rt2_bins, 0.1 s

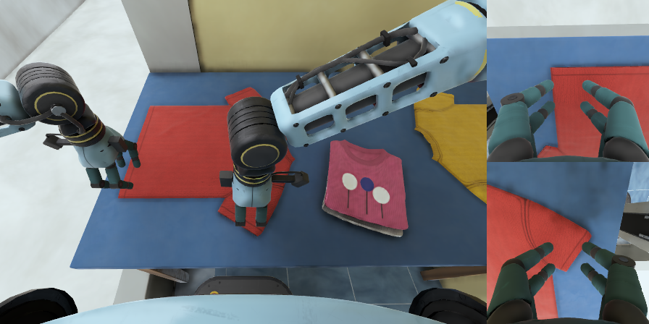R 293 -13 65, 0 0 -100, -100 2 0, 40, tips 19 -28 131, 19 28 131, -19 28 131, -19 -28 131. L 370 275 63, 0 0 -100, 100 -2 0, 40, tips 19 28 131, 19 -28 131, -19 -28 131, -19 28 131. Base. Head 0 56. Camera 124 1 478, 56 0 -83, 0 -100 0

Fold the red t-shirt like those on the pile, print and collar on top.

0 128 129 124 128 128 129 162 128 128 128 128 128 128 128 128 128 128 128 128 128 128 124 128 128 129 164 128 128 128 128 128 128 128 128 128 128 128 128 128 128 128 128 128
